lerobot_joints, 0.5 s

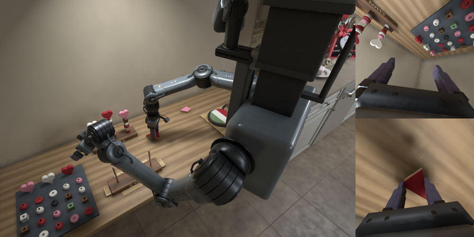R joints 86 7 -109 56 -71 7 117, 593 -86 46, 1 0 -100, -40 92 -1, 46. L joints 28 -5 18 121 -24 -103 21, 578 333 298, 70 11 -71, -27 95 -12, 94. Torso joints 548. Base. Camera -63 548 903, 46 -61 -64, -80 -59 -1
{"right_j1.pos": 86.2, "right_j2.pos": 7.2, "right_j3.pos": -109.4, "right_j4.pos": 55.8, "right_j5.pos": -70.9, "right_j6.pos": 7.3, "right_j7.pos": 117.0, "right_grip.pos": 49, "left_j1.pos": 28.4, "left_j2.pos": -4.8, "left_j3.pos": 18.2, "left_j4.pos": 120.7, "left_j5.pos": -24.3, "left_j6.pos": -103.2, "left_j7.pos": 21.1, "left_grip.pos": 100, "t1.pos": 547.8, "forward.pos": 0.0, "left.pos": 0.0, "turn_left.pos": 0.0}

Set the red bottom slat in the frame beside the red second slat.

{"right_j1.pos": 91.6, "right_j2.pos": 25.0, "right_j3.pos": -110.5, "right_j4.pos": 84.5, "right_j5.pos": -70.2, "right_j6.pos": 3.1, "right_j7.pos": 104.0, "right_grip.pos": 41, "left_j1.pos": 28.2, "left_j2.pos": -4.8, "left_j3.pos": 18.3, "left_j4.pos": 120.7, "left_j5.pos": -24.6, "left_j6.pos": -102.9, "left_j7.pos": 21.2, "left_grip.pos": 100, "t1.pos": 549.7, "forward.pos": 0.0, "left.pos": 0.0, "turn_left.pos": 0.0}
